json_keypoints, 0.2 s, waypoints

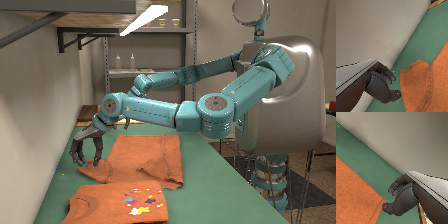R 668 -9 51, 2 0 -100, 99 16 2, 32, tips 15 24 124, 21 71 125, 4 71 125. L 650 385 56, 2 -1 -100, -100 9 -2, 29, tips 15 -25 124, 21 -69 125, 4 -69 125. Base. Camera 300 1142 414, 13 -96 -24, -99 -13 0
{"right": {"points": [666.0, -9.6, 170.7, 642.7, -13.4, 50.2, 694.1, -5.3, 51.2], "thumb": [15.2, 23.6, 124.3], "index": [20.9, 70.7, 125.3], "middle": [4.2, 70.6, 125.1]}, "left": {"points": [647.4, 385.7, 176.1, 625.8, 387.3, 55.6, 674.1, 382.7, 56.7], "thumb": [15.2, -25.3, 124.4], "index": [21.1, -68.7, 125.2], "middle": [4.3, -69.0, 125.4]}, "base": [0.0, 0.0, 0.000]}

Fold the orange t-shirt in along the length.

{"right": {"points": [665.9, -8.9, 169.3, 642.4, -12.8, 48.8, 694.1, -4.6, 49.9], "thumb": [15.1, 23.8, 124.3], "index": [21.0, 70.6, 125.3], "middle": [4.1, 70.6, 125.2]}, "left": {"points": [658.8, 375.0, 175.1, 636.8, 374.6, 54.6, 686.0, 374.3, 55.7], "thumb": [15.2, -24.4, 124.5], "index": [21.3, -68.7, 125.3], "middle": [4.3, -69.0, 125.5]}, "base": [-0.1, 0.0, 0.000]}
